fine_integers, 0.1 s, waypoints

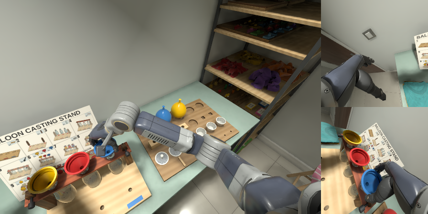R 430 168 1042, 2 3 -100, 42 90 3, 79, tips 16 1 124, 24 96 126, 6 95 125, -10 42 56, -22 41 51. L 161 684 1245, 0 -1 -100, -60 -80 0, 96, tips 15 12 123, 21 -106 124, 4 -106 125, -13 -107 122, -28 -104 102. Base. Camera 114 -8 1547, 71 -10 -70, -13 -99 0
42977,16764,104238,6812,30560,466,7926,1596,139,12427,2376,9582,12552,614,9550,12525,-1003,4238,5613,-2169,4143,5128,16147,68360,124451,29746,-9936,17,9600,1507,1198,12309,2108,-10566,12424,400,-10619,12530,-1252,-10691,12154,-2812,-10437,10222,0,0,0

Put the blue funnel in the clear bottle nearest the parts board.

43031,16772,103716,6812,30534,366,6503,1633,1814,12425,2362,8745,12638,626,8846,12522,-955,4118,5729,-2103,4055,5199,16140,68398,124436,29735,-9947,76,9600,1507,1198,12309,2108,-10565,12424,400,-10619,12530,-1252,-10691,12154,-2812,-10437,10222,-12,3,-12
